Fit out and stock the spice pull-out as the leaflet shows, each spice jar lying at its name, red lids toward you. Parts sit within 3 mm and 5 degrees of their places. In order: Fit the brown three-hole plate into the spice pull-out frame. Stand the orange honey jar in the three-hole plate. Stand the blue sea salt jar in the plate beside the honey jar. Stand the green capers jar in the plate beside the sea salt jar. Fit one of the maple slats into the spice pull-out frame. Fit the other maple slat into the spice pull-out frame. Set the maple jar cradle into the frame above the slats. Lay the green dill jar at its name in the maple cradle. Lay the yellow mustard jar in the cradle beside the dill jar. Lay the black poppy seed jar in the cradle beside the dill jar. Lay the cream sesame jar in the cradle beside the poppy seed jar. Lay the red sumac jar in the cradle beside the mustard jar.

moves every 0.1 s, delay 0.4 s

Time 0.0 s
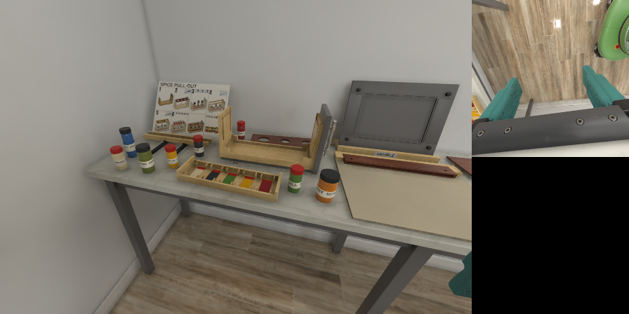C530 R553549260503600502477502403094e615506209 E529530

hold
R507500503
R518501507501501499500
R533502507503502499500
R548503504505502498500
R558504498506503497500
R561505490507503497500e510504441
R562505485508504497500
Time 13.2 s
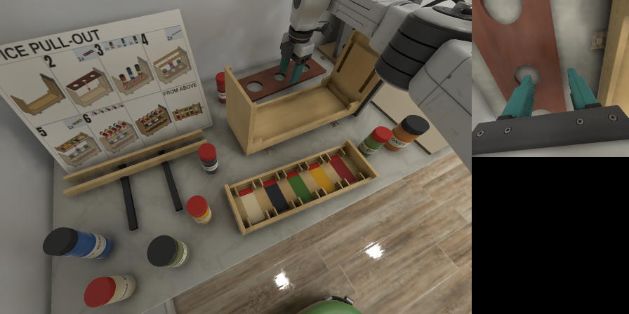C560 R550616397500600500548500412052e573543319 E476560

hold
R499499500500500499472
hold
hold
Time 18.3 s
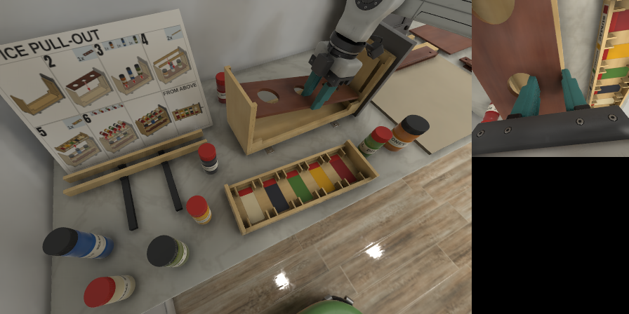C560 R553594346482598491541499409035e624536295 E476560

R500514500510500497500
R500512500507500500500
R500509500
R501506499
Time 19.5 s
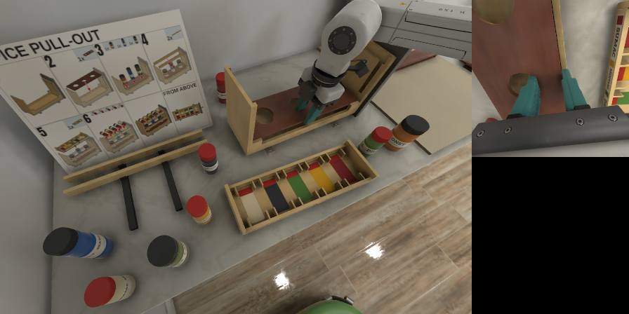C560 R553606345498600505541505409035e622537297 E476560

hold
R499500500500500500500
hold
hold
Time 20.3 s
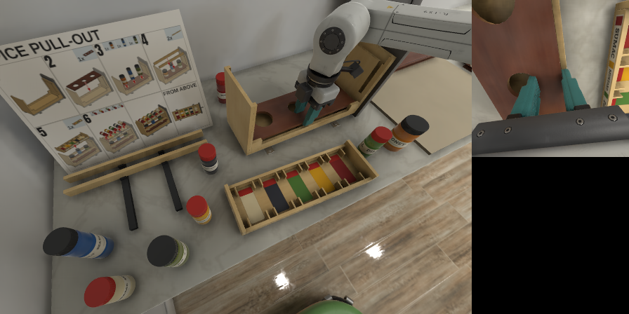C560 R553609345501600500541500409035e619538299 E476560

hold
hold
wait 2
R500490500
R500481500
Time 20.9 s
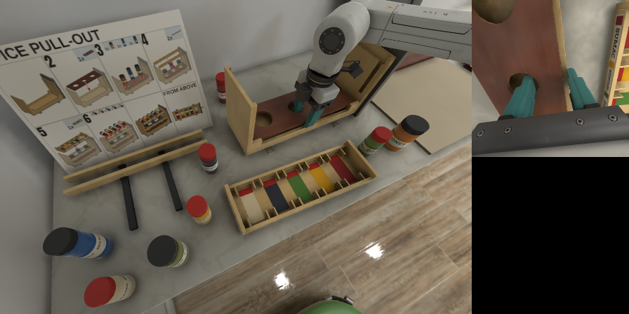C560 R553609345501600500541500409050e619538299 E476560

R500477500
R500480499
R500488499
hold
R500499500
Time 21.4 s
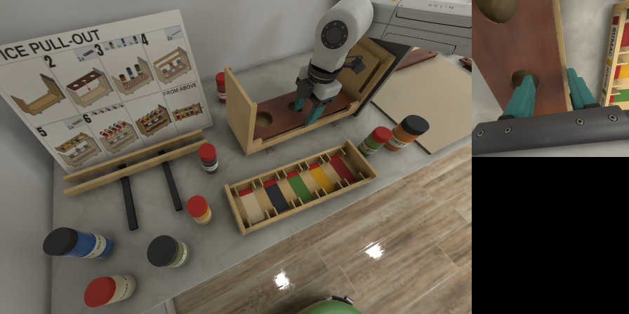C560 R553605345501600500542500409050e620536299 E476560

hold
hold
B493505500
R500500500 B482512500
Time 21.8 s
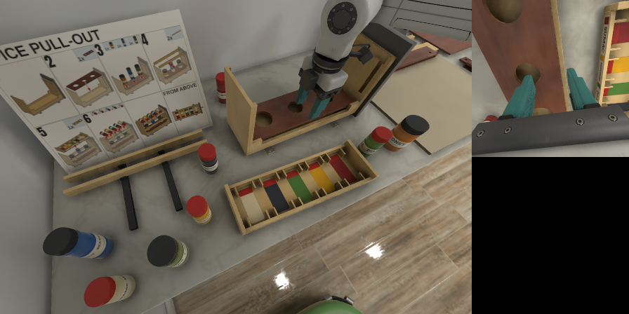C560 R553600345501600500541500409050e620533299 E476560

B470520500
B463525500
B460527500
B461526500
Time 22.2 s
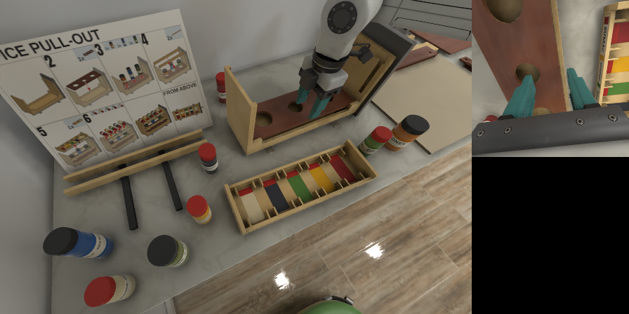C560 R553600345501600500541500409050e620532298 E476560

B467522500
B477515500
B490507500
hold
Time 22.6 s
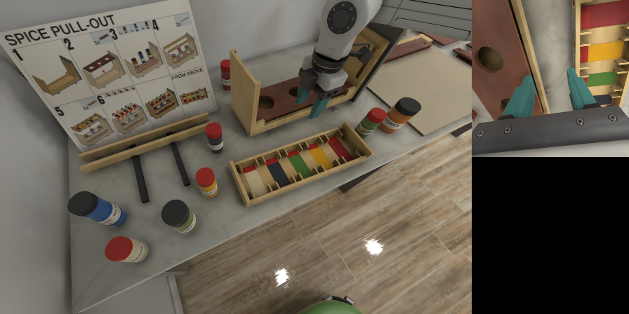C560 R553600345501600500541500409050e620533299 E476560

hold
hold
hold
hold
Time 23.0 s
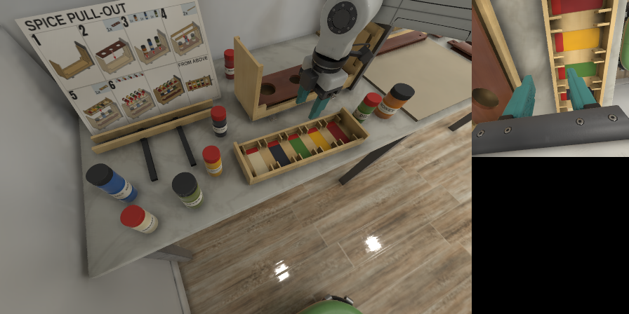C560 R553600345501600500541500409050e620533299 E476560

E501494
E507474
E513452
E516443
E513455
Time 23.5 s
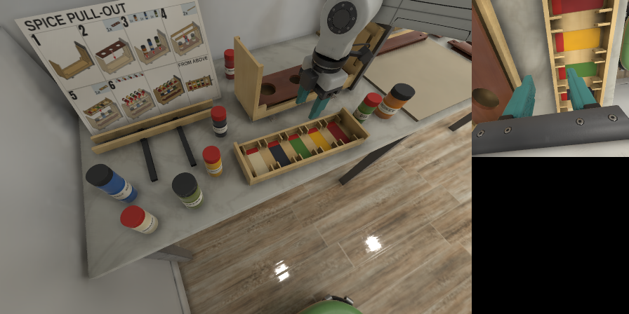C560 R553600345501600500541500409050e620533299 E476560

hold
hold
hold
hold
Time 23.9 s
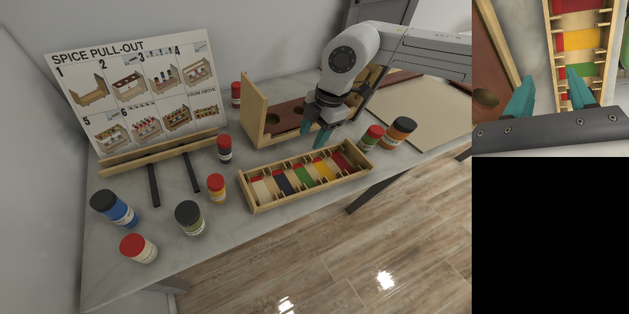C551 R557603341501600500538500407050e623535292 E478551

hold
hold
R512498501502497499500
R527497502503494498532
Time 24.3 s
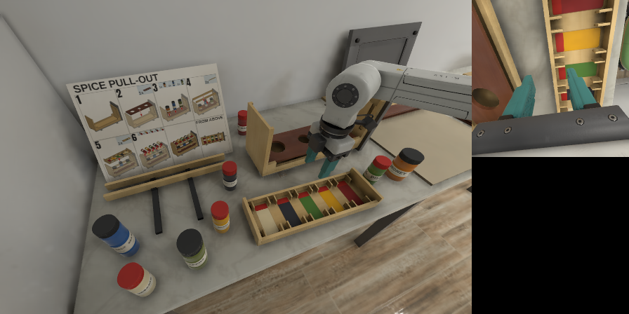C546 R560604338501600500535500406050e624537288 E480546

R543493502506490497500
R554490502508485496500
R562486502510481494500
R564486502512479492500
R565485502512478490500
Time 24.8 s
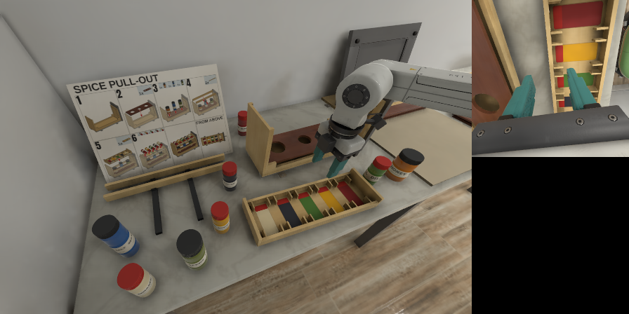C546 R567603339502600503541502409050e627536285 E480546

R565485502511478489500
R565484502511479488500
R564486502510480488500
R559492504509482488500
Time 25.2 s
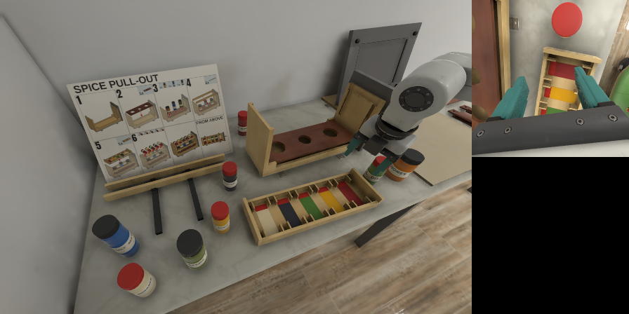C546 R594598340509598521565510425076e640530268 E480546

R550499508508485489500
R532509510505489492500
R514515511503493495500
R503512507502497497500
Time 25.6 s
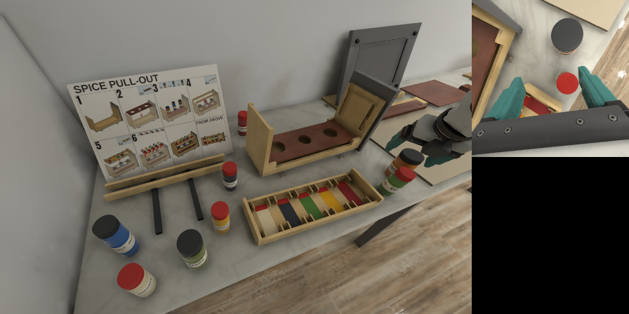C546 R621592341516591538586507449082e648525248 E480546

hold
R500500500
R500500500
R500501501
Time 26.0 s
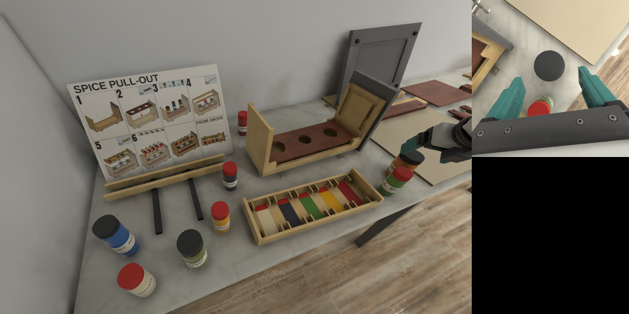C546 R632596345519586547593500463082e650529241 E480546

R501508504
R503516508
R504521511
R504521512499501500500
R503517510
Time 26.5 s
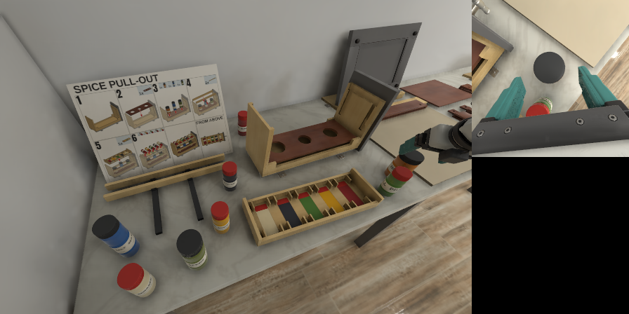C546 R633597345519586548593500462082e650529242 E480546

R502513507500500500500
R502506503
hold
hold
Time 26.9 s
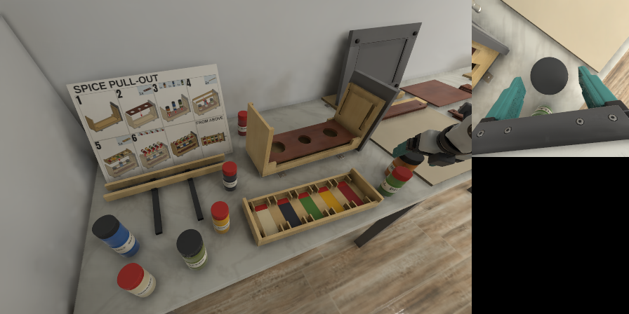C546 R634605350519586547592500462082e649534246 E480546

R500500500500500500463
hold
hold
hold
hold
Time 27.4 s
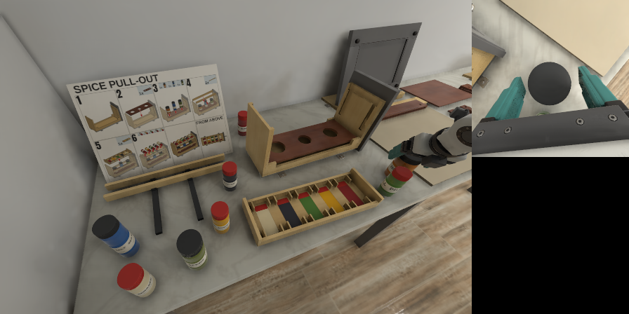C546 R635608351519586547592500462082e648537248 E480546

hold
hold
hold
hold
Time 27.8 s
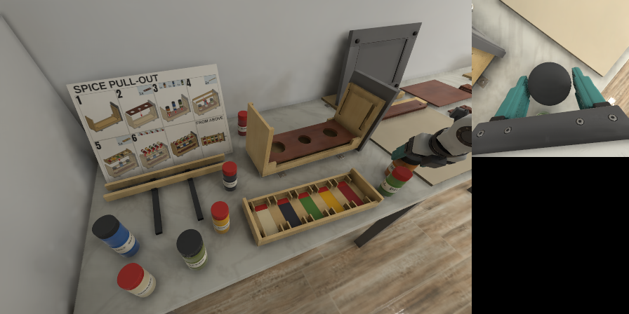C546 R635608351520586547592500462060e648537248 E480546

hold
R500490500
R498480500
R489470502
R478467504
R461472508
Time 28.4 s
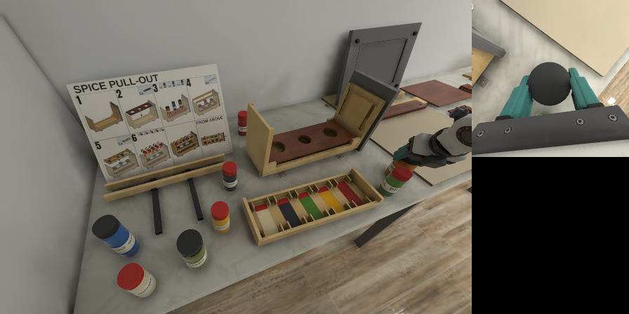C546 R635608351520586547592500462055e648537248 E480546

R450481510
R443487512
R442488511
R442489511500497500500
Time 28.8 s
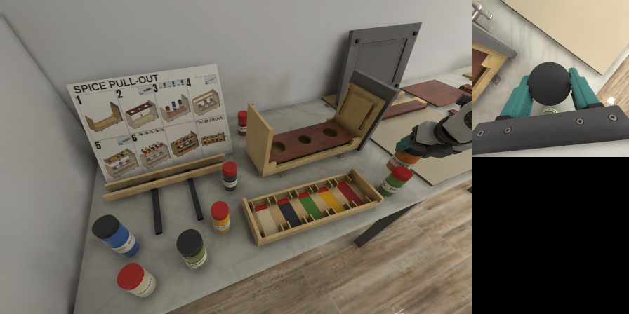C546 R630598352519586547593500462055e648531249 E480546

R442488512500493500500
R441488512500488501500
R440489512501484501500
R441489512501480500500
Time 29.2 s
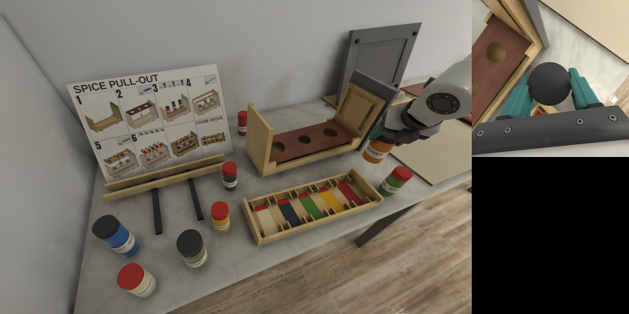C546 R608592357520586547592500462055e642526262 E480546

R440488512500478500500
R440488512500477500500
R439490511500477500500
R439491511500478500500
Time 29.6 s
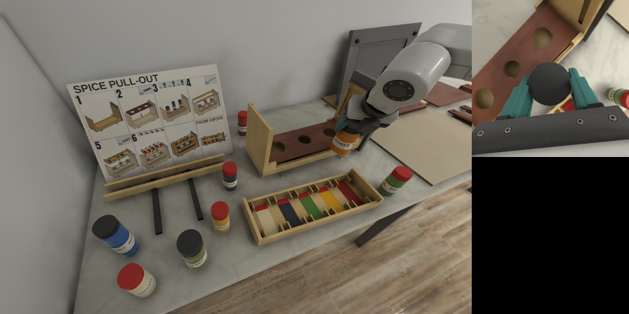C546 R583587362511586549597500477055e634524276 E480546

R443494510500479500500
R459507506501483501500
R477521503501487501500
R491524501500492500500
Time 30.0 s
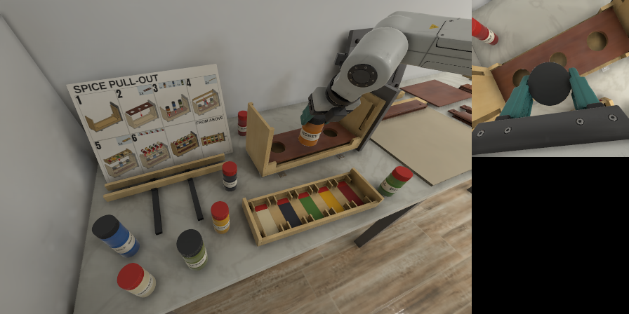C546 R557583367495586550599500510055e624524287 E480546

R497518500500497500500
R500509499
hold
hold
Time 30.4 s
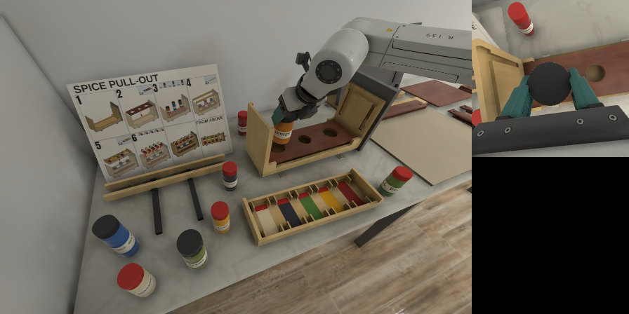C546 R539586370482586548594500535055e616529295 E480546

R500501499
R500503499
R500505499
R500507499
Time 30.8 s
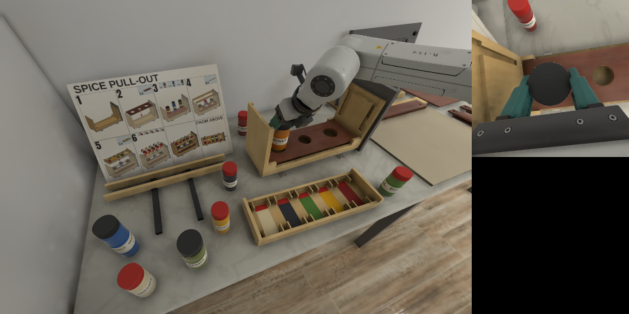C546 R538591370481586547593500537055e616532295 E480546

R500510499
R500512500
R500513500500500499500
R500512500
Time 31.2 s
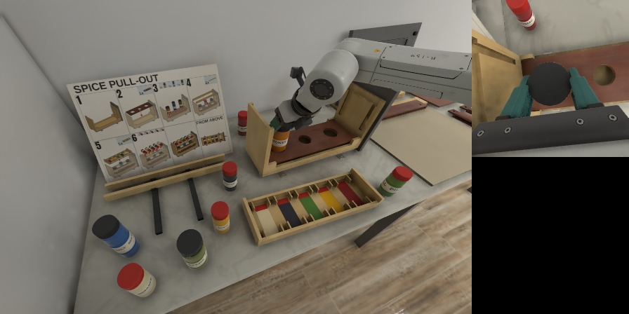C546 R538593370481586547593500537055e616533295 E480546

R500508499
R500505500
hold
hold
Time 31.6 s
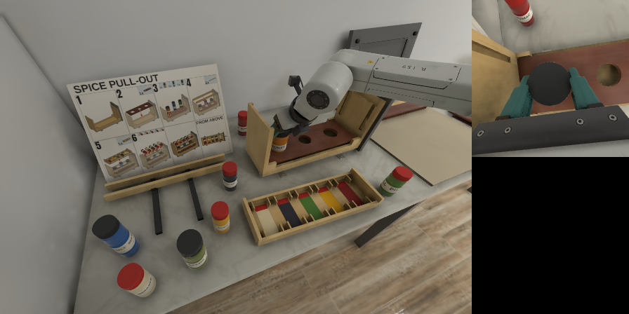C546 R538599370482586547593499538055e615535295 E480546

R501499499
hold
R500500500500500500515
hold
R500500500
